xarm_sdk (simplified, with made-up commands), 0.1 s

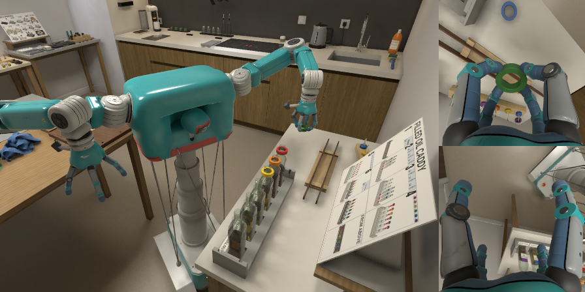R 331 -391 1140, 0 0 -100, 0 100 0, 126, tips 0 -73 123, 72 0 123, 0 72 123, -72 0 123. L 307 433 1055, -1 0 -100, -91 -41 0, 37, tips 0 24 123, 25 0 123, 0 -26 123, -25 0 123. Base. Camera 974 -358 1627, -72 40 -57, 50 87 -2
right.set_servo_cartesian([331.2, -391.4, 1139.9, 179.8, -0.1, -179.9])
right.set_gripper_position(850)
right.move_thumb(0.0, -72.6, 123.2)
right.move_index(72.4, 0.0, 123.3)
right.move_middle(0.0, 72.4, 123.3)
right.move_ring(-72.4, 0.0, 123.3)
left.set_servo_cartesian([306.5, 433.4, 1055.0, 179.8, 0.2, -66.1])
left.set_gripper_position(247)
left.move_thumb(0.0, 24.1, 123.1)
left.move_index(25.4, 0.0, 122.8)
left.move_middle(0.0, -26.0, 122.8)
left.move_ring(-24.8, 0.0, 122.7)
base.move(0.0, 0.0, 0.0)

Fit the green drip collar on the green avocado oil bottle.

right.set_servo_cartesian([331.5, -391.7, 1139.7, 179.7, -0.2, -180.0])
right.move_index(72.3, 0.0, 123.3)
right.move_ring(-72.3, 0.0, 123.3)
left.set_servo_cartesian([331.5, 378.6, 1072.8, 179.8, 0.2, -73.6])
left.set_gripper_position(148)
left.move_thumb(0.0, 13.3, 118.8)
left.move_index(10.6, 0.0, 116.8)
left.move_middle(1.0, -11.1, 116.9)
left.move_ring(-11.1, 0.0, 116.9)
